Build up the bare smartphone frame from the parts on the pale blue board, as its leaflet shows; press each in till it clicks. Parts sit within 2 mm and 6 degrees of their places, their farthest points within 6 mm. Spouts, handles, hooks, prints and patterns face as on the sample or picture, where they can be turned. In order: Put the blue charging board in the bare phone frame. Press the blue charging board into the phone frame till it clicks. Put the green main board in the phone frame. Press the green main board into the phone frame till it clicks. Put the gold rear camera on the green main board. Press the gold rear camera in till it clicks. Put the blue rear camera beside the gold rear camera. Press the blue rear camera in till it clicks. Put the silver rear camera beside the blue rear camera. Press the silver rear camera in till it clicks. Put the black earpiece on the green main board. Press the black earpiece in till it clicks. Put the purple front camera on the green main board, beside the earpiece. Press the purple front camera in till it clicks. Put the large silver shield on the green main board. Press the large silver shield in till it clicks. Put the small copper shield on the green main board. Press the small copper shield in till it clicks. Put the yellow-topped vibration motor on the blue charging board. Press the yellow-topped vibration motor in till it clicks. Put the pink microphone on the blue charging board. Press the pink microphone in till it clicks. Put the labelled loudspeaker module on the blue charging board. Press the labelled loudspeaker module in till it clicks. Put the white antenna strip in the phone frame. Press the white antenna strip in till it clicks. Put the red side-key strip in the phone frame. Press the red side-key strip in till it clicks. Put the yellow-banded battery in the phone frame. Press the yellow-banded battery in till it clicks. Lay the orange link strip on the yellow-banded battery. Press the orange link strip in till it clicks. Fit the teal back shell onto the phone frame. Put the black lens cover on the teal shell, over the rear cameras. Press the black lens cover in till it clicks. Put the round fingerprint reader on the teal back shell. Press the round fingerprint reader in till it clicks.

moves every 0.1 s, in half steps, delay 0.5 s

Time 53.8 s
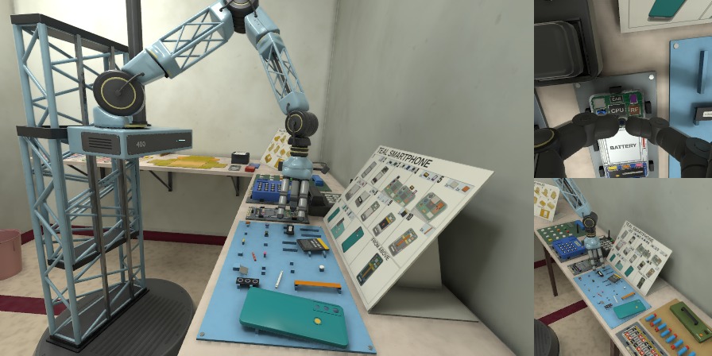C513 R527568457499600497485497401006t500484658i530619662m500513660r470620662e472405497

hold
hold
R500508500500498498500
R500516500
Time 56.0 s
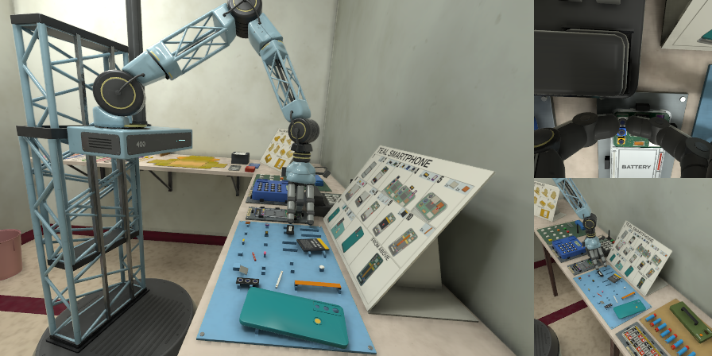C513 R530574462500600497496497400006t500484658i530619662m500513661r470620662e475408498

Rt500498501
hold
R500494500
R500488500
R499490494498500502500t500501500i500502498m500501500r500502498
R499494487494500501500t500501500i500503497r500503497
R500498482488500499500i500504496r500504496
R499498477485500501500
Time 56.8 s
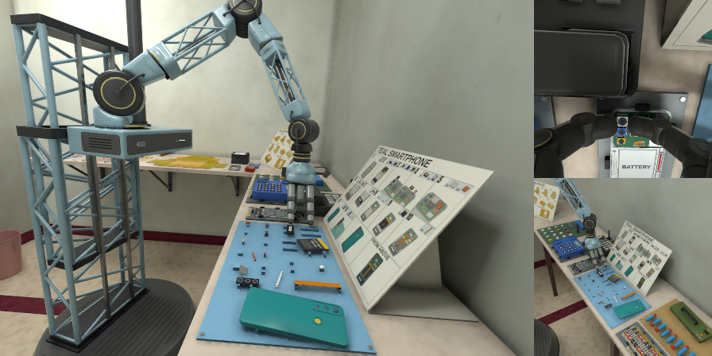C513 R530574462500600497496497400010t500482657i530619662m500515660r470620662e475408498

R498504483490500500500
R499512494
R498516498498500500500
R500518500
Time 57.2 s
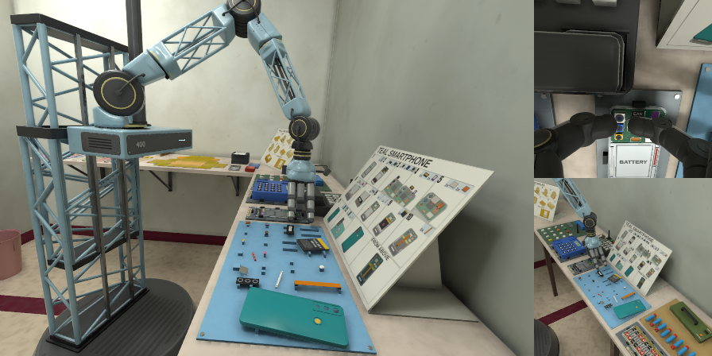C513 R530572461500600495496495400011t500481658i530619662m500516660r470619662e474408499

R500516498
Rt500498503
R499512496t500497504
Rt500497505
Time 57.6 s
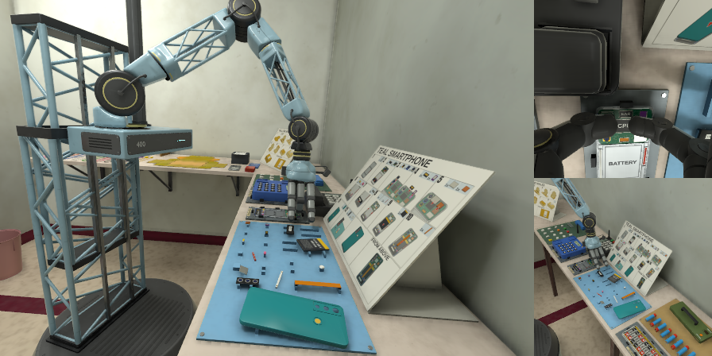C513 R530572458500599488496488401011t500482658i530619662m500516660r470619662e474410504

Rt500495505m500502499
R499502496t500495506m500502500
R499488496t500494506
R491472484t500494505
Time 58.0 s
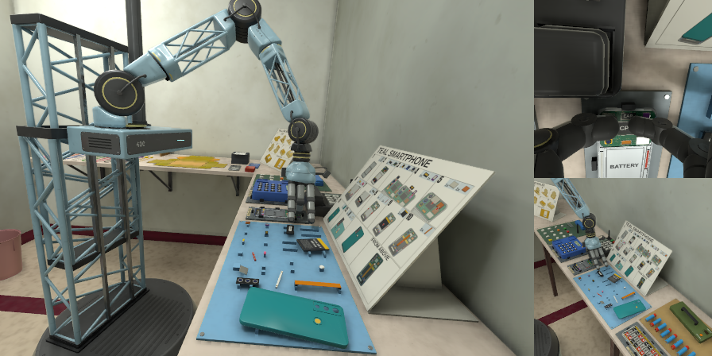C513 R530573458500599488497488401009t500483655i530619662m500516660r470619662e474411504

R479458467500500500500t500497502
R461464436504500501500t500501498
R448484411506500501500
R440496399506500501500e504470409
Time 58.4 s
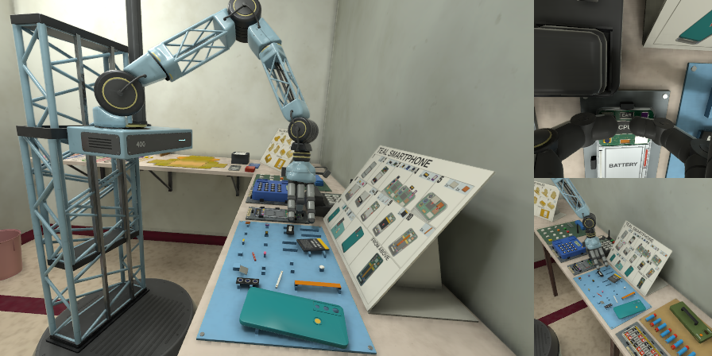C513 R530573457500599488496488401013t500481658i530619662m500518660r470619662e474410504

R438498398504500499500t500502499e502476415
R441500403504500499500t500501499
R446500408504500501500
R454504420504500501500
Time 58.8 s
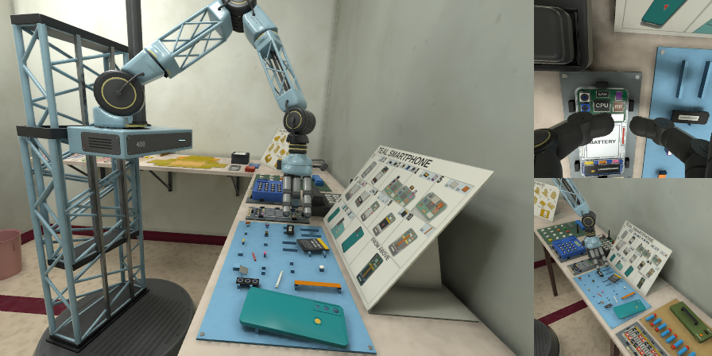C513 R525566450500599489496489401017t500478660i530619662m500518660r470619662e470404498

R462508440504500501500
R476512462
R488514481
R497510493
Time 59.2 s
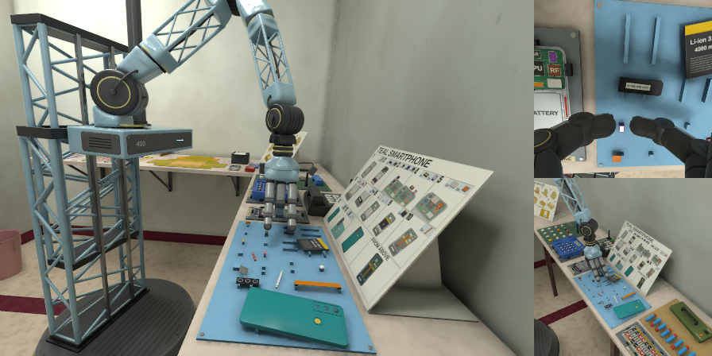C513 R511566426501600493497493400015t500480658i530619662m500518660r470619662e471398478

R500504498
R500500500
hold
hold
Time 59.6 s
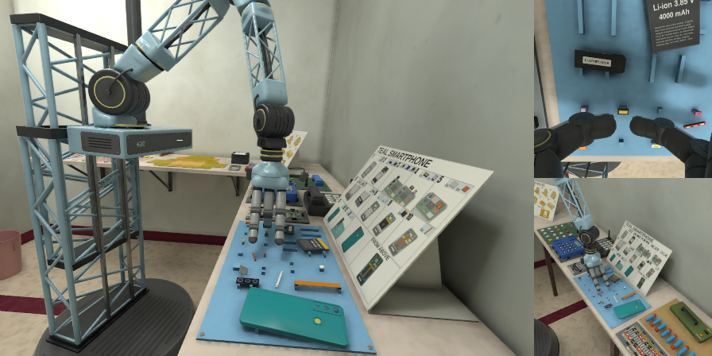C513 R503568415500600496497496400014t500480658i530619662m500518660r470619662e470396463

R500506500
R500516500
R500520502
R500520502
R500514500
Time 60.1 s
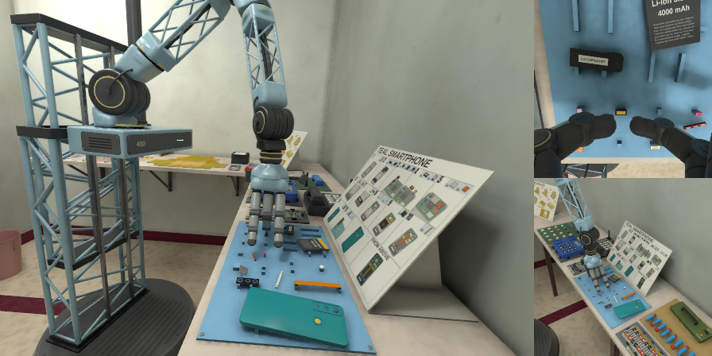C513 R503569414500600495497495400014t500480658i530619662m500518660r470619662e471397462

R500510498
hold
hold
Ri500506495m500499500r500506495
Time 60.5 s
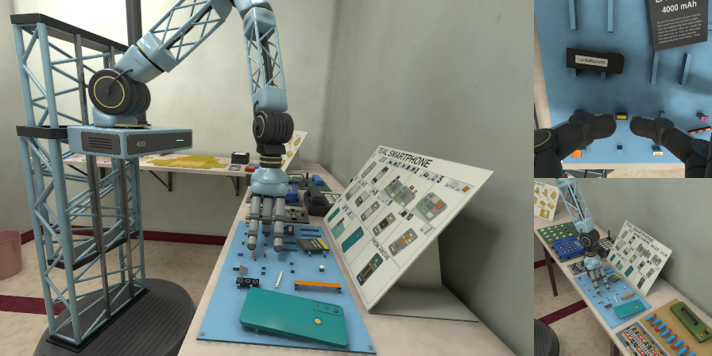C513 R503571415500600495497495400014t500480658i530619662m500518660r470619662e473399460

Rt500504500m500496500
Rt500505500m500495500
Rm500495500
Rt500504500m500495500
Rt500500499i500499500m500497498r500499500
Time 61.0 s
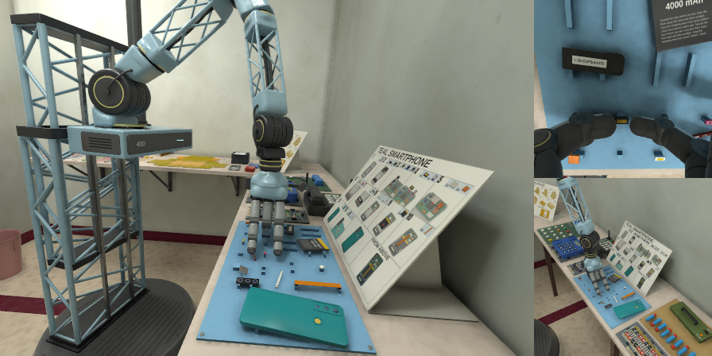C513 R503574415500600495497495400014t500480658i530619662m500518660r470619662e474400459

Ri500498502r500497502
Ri500497503r500497503
Ri500494505r500495504
Ri500497503m500499499r500494505
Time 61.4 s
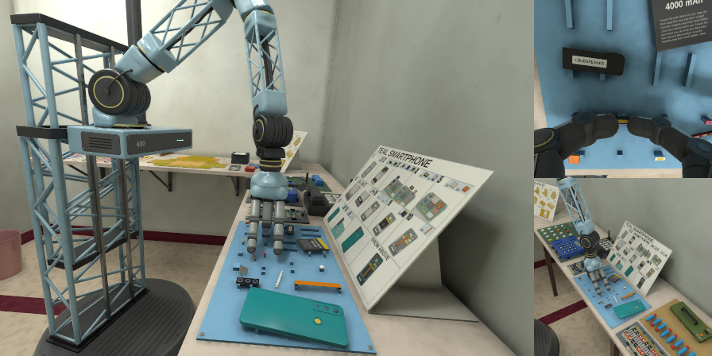C513 R503574415500600495497495400009t500483658i530624658m500515661r470624658e474400459

hold
Ri500498501
R500494500t500502499i500499501m500498500
R500484502
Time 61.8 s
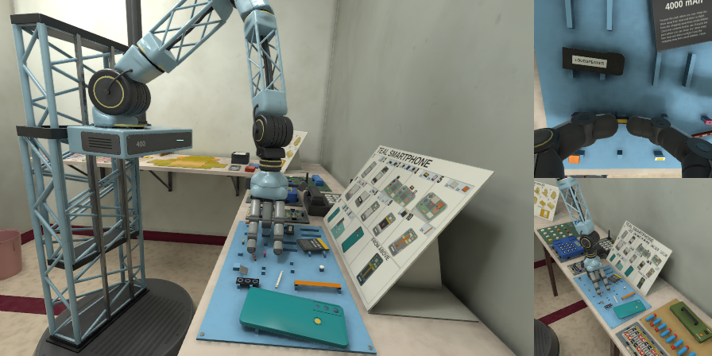C513 R503574415500600495497495400009t500482658i530623659m500514660r470622659e474400459

R506474511i500498502
R515466526i500500499m500498499
R532472550
R549486574498500502500
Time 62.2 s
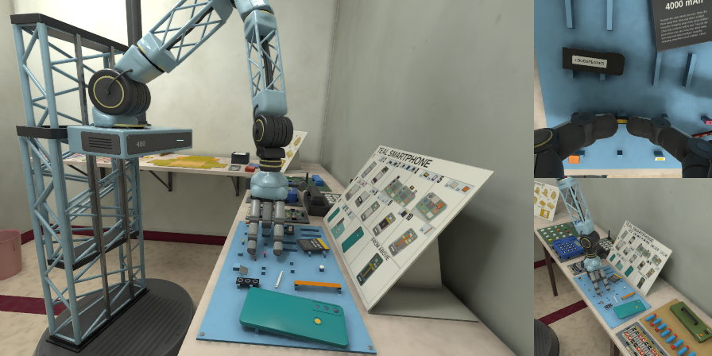C513 R503574415500600495497495400009t500482658i530619662m500514660r470616664e474400459

R563498596
R568502609e506526604
R565502604498500500500
R561500595
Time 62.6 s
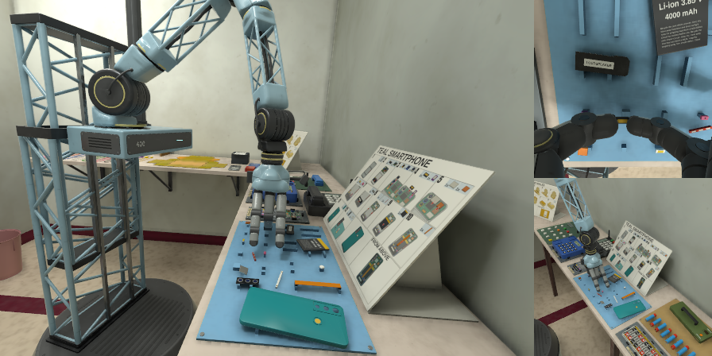C513 R504570416500600495497495400009t500482658i530618663m500514661r470616664e471397464

R550504579498500500500
R538510560
R524514538
R513514517
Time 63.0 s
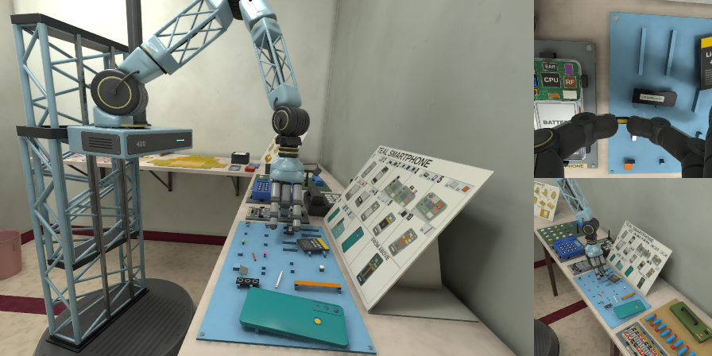C513 R518567436499600494497494400009t500482658i530614666m500514661r470616664e472401484

R505510505
hold
hold
hold
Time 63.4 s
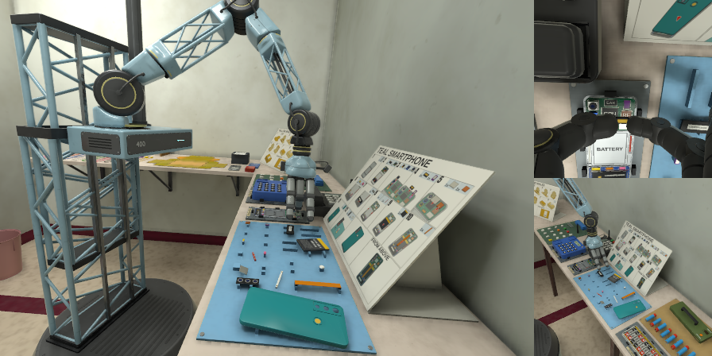C513 R529568454499600492496492400009t500482658i530614666m500514661r470616664e473406499

hold
R498508500
R498516500500502500500
R498514502
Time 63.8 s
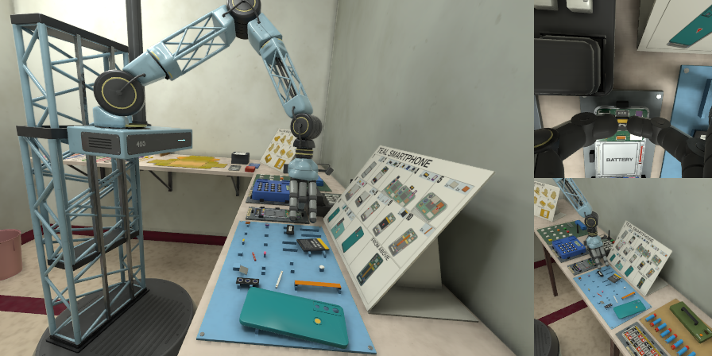C513 R531570456500600493497493400009t500482658i530614666m500514661r470616664e474408500

R500508502
R500504500
hold
hold
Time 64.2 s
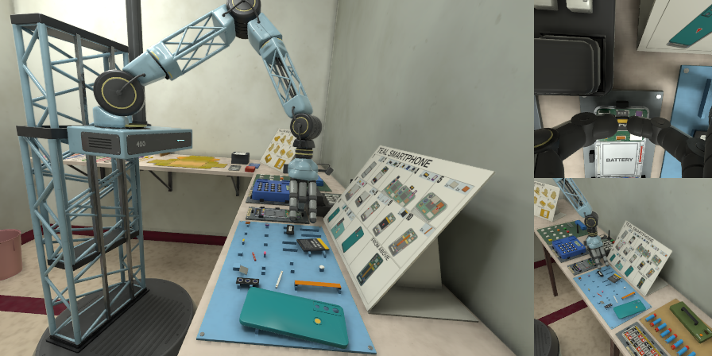C513 R531571456500600493497493400009t500482658i530614666m500514661r470616664e474408500

hold
Rt500501500i500503498m500499499
Rt500500501i500501500m500499500
Rt500499500m500501500
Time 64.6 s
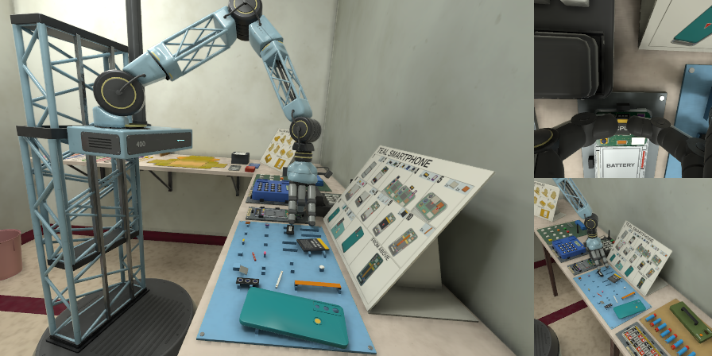C513 R531573456500600493496493400009t500482658i530614666m500514661r470616664e475410500

hold
Rt500498500m500502500
Rt500497500m500502500
Rt500497500m500502500
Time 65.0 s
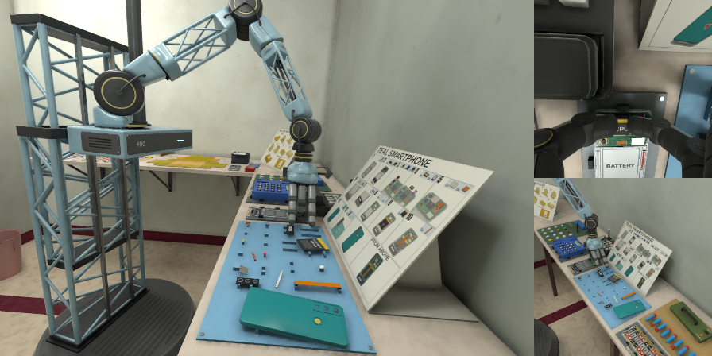C513 R531573456500600493496493400009t500482658i530614666m500514661r470616664e475410500

Rt500497500
hold
Rt500498501
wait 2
R498496500
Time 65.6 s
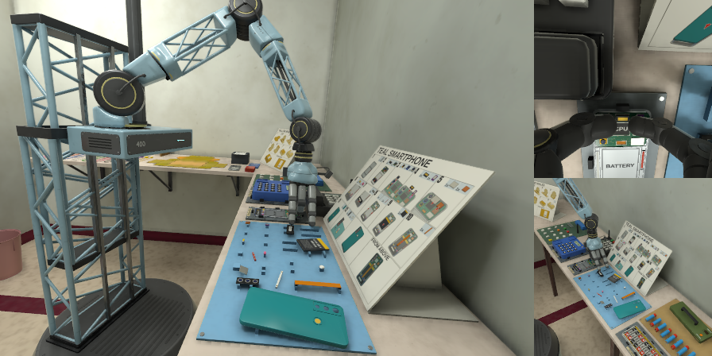C513 R531573456500600493496493400013t500480658i530614666m500517661r470616664e475410500

R498490500
R499492494498500500500t500501500i500501499m500501500r500502498
R501498486496500499500t500502500i500507495r500505496
R501502478494500501500i500508493r500507495
R500502473492500500500i500508494r500506495
R500506482i500505496m500500499r500504497
R499512494i500503497r500502498
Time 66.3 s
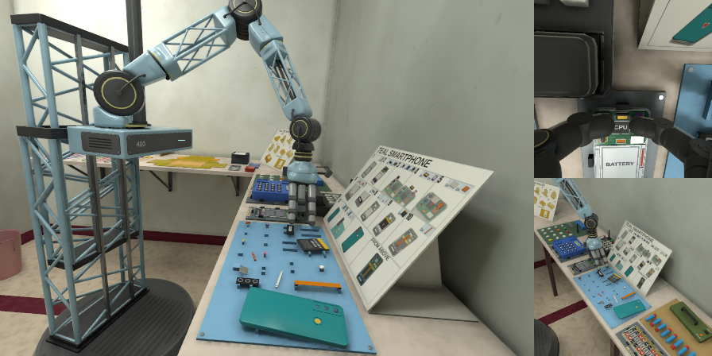C513 R530572456500600493496493400015t500478658i530614666m500517661r470616664e475409500

R500516498i500501499
R500516500
Ri500504496
Rt500497503
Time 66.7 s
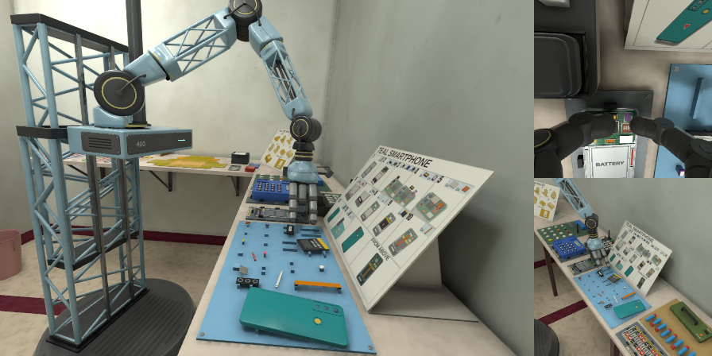C513 R531572452500599489496489401015t500480658i530621660m500518661r470622659e475410501

hold
Rt500496504
hold
hold
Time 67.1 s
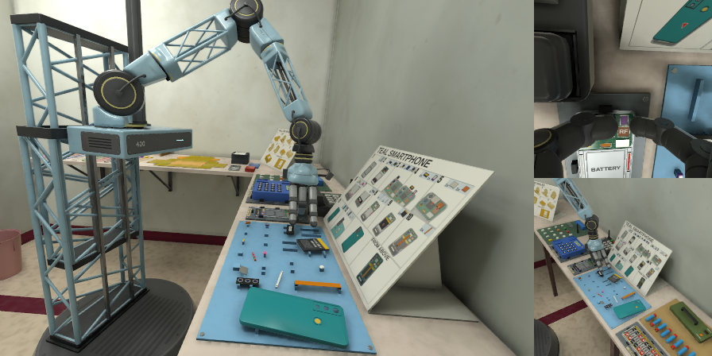C513 R531573451500599488496488401012t500482656i530621660m500518660r470624657e476411500

R498514500t500495505
R498516500
R498518498t500494506
R498518498496500501500
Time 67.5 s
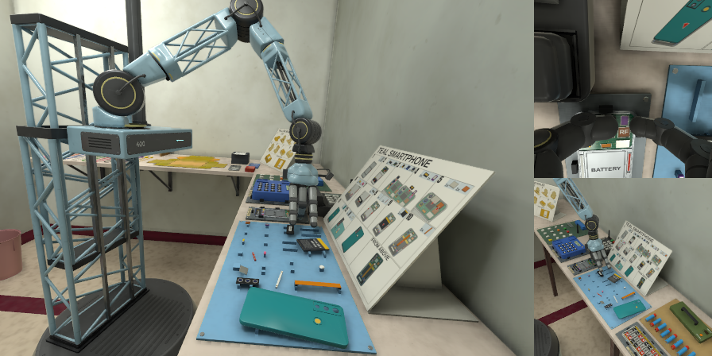C513 R531574451500599489496489401012t500482656i530622660m500518660r470624657e476411500

Rt500494506
R500520500t500494506
hold
Rt500493506
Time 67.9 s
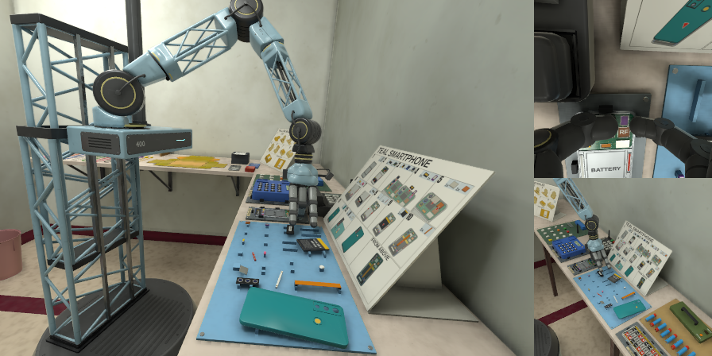C513 R531574451500599489496489401012t500482656i530622660m500518660r470624657e476411499

R498516500t500498504i500503497m500498500
R498504500t500499501i500502498m500498499r500498502
R497490497496504501500t500500501i500500499r500496504
R490468492496518501500t500501500i500500499r500494505
R480454481498534500500i500501499m500499500
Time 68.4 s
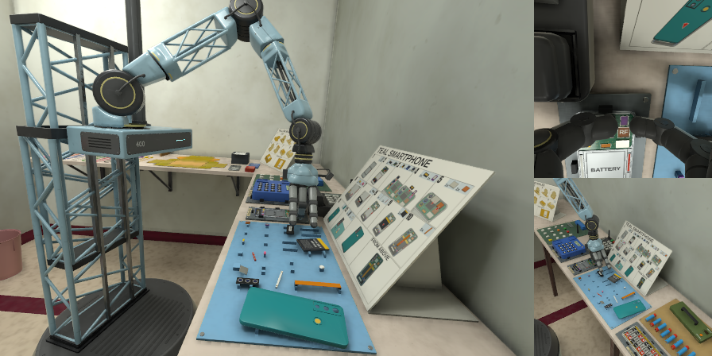C513 R531574451500599490496490401012t500482657i530622660m500518660r470624657e476411499

R465466472502556500500i500502498r500498502
R455486462502574500500t500500501i500506495m500500501r500506495e497504514
R452496457502582498500i500505496e504512511
R448498456502586498500
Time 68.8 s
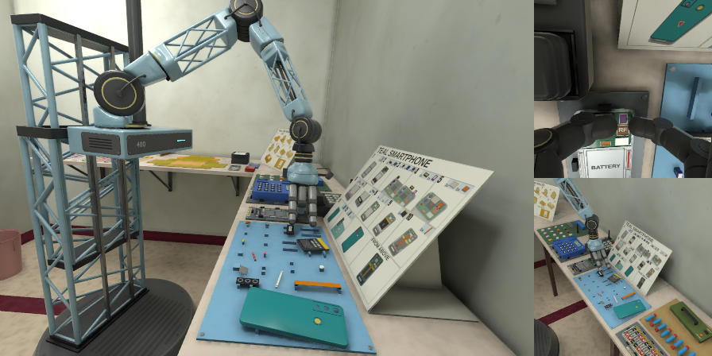C513 R530573451500599489495489401011t500482658i530620661m500516659r470623658e476411500

R447500452502586498500i500505496r500502498
R449502452502584498500t500500499i500504496
R454502459502578498500
R459502464500568498500i500504496
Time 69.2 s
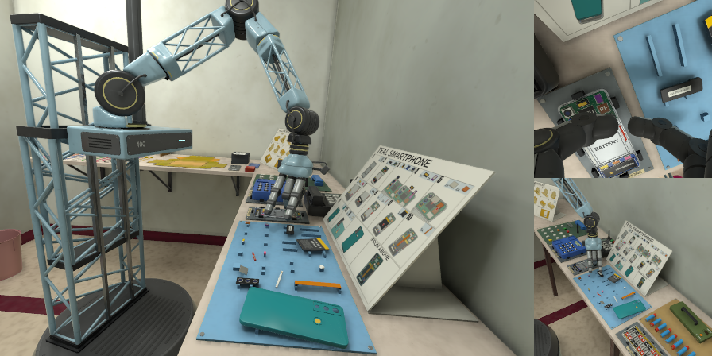C513 R522566444495599491449490415010t500482658i530618663m500516660r470622660e472408503

R465506472500554498500e511510494
R476512478500540498500
R487514487500524500500
R493512492500512500500
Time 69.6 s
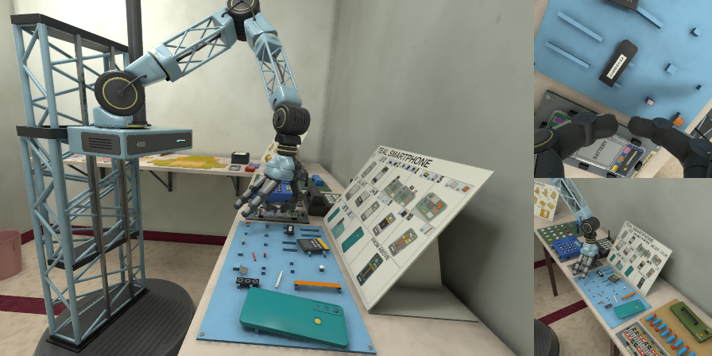C513 R511566434493600497407493463010t500482658i530621660m500516660r470624657e474410502

hold
Ri500505496
hold
Ri500503497
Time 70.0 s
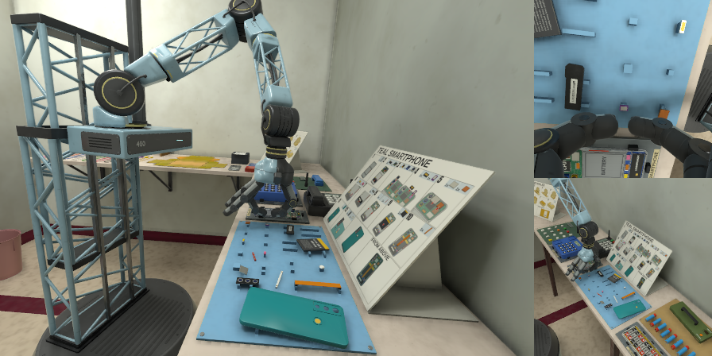C513 R504567429494600500400494500010t500482657i530621660m500516660r470625657e476411500

R500502500
R500510500
R500518500
R500520500500502500500
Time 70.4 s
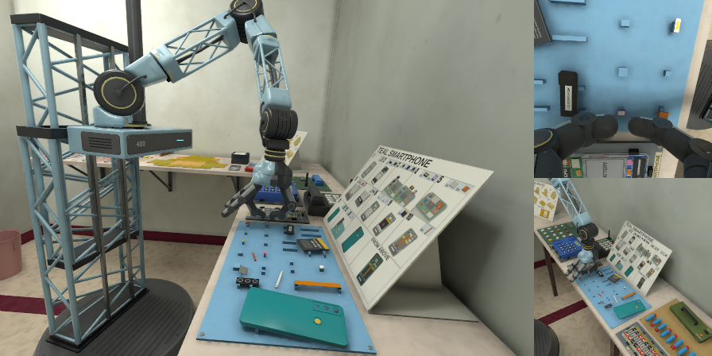C513 R503568429494600500400494504010t500482657i530624658m500516660r470625657e477412499

R500518500
R500512500
R500506500
hold
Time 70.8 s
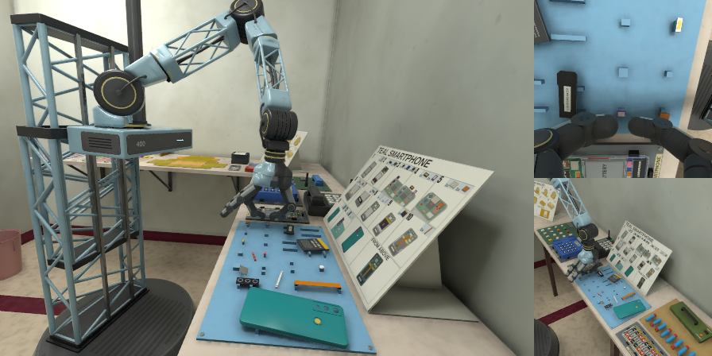C513 R503570428494600500400494503010t500482657i530625656m500516660r470625657e478413499

hold
Rt500502500m500498500
Rt500505500m500495500
hold
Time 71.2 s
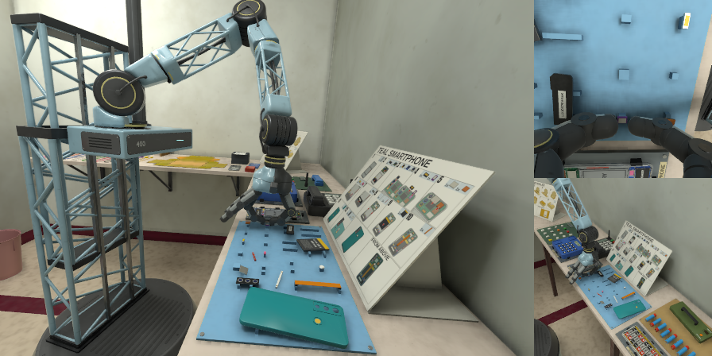C513 R504573429494600500400494504010t500482657i530625656m500516660r470625657e480415498

Rt500504500m500495500
Rt500499500i500499501m500498499
Rt500500499i500496504r500496503
Ri500494505m500498498r500494505
Rt500502499m500497498r500494505
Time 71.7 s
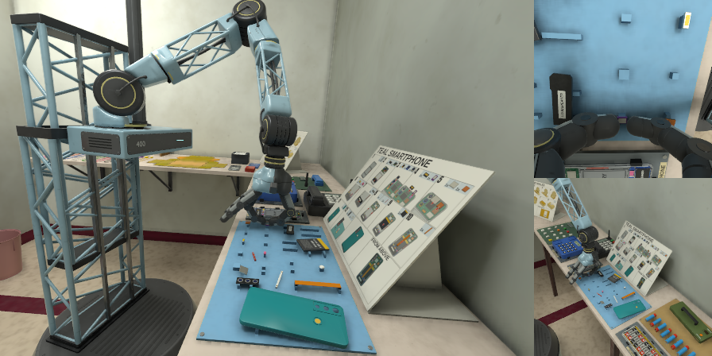C513 R503573429494600500400494504005t500485658i530625656m500513660r470625657e480415498

Rr500495504
Ri500497503m500497499
hold
hold
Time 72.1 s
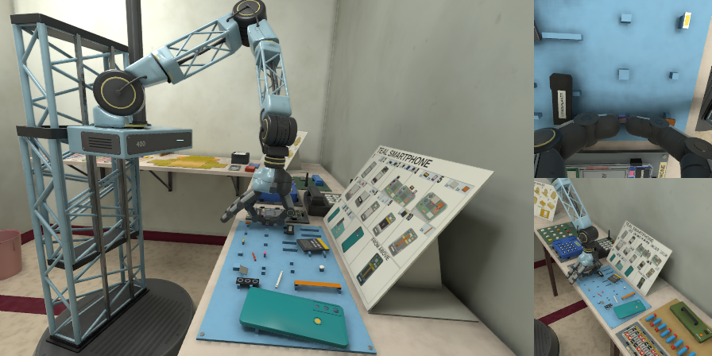C513 R503573429494600500400494504005t500485658i530623658m500513661r470622659e480415498

R500492500i500501499r500499501
R502482502
R515474514
R533474528
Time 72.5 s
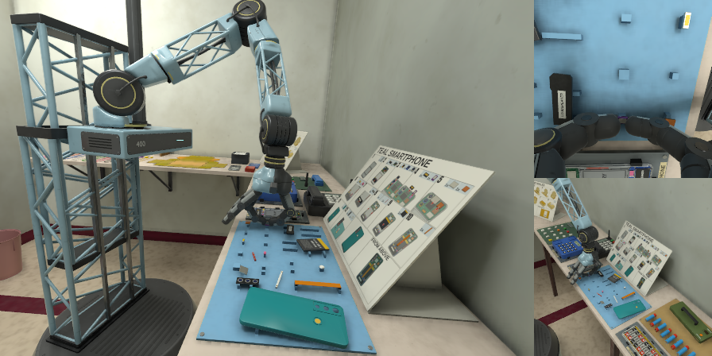C513 R503573429494600500400494504005t500485658i530619662m500513660r470617663e480415498

R557484549
R572494563e494526556
R578500566
R572502563
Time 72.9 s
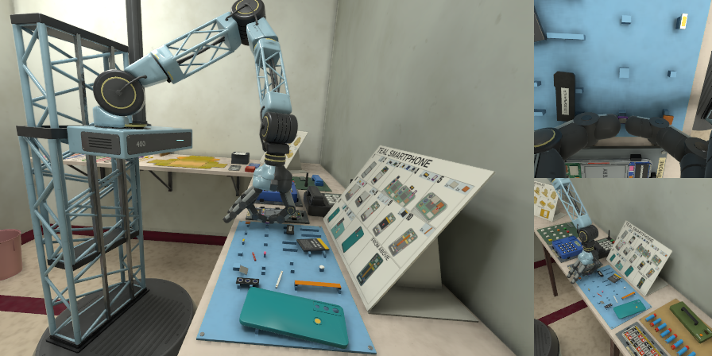C513 R504571429494600500400494504005t500485658i530616664m500513661r470616664e479414498

R558506552
R541512538
R524514522
R510512508
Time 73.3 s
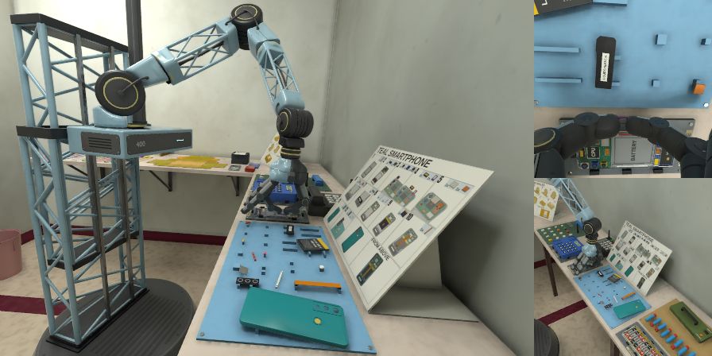C513 R517568440494600500400494504005t500485658i530616664m500513661r470616664e476416507

hold
hold
hold
hold
